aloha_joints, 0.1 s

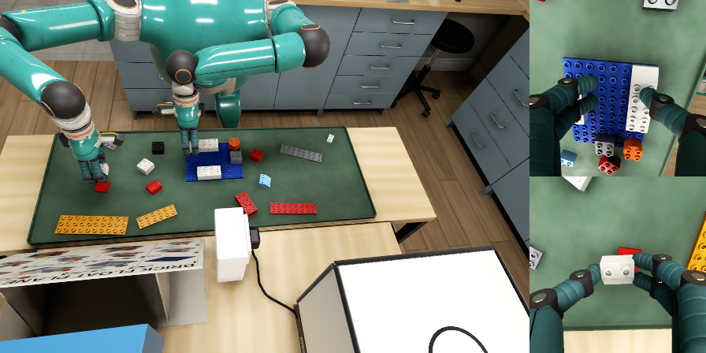R joints 119 81 -77 98 -77 94 -136, 531 -286 66, 1 0 -100, 100 1 1, 28, tips 0 -23 146, 12 22 146, -12 22 146. L joints 139 36 -87 96 -75 82 -91, 461 -62 65, 12 0 -99, -99 -1 -12, 42, tips 0 31 146, 12 -27 147, -12 -28 147. Torso joints 358. Base. Camera 1027 -29 778, -52 18 -83, 15 98 12
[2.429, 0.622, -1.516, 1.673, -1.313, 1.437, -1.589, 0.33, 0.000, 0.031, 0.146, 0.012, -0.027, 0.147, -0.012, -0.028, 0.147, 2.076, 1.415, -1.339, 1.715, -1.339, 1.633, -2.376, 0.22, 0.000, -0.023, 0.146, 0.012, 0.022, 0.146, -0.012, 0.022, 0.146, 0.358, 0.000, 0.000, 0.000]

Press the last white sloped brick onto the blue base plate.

[2.434, 0.719, -1.542, 1.742, -1.283, 1.450, -1.295, 0.32, 0.000, 0.029, 0.145, 0.012, -0.028, 0.147, -0.012, -0.029, 0.147, 2.082, 1.383, -1.334, 1.724, -1.340, 1.635, -2.335, 0.10, 0.000, -0.017, 0.144, 0.012, 0.018, 0.145, -0.012, 0.018, 0.146, 0.358, 0.000, 0.000, 0.000]
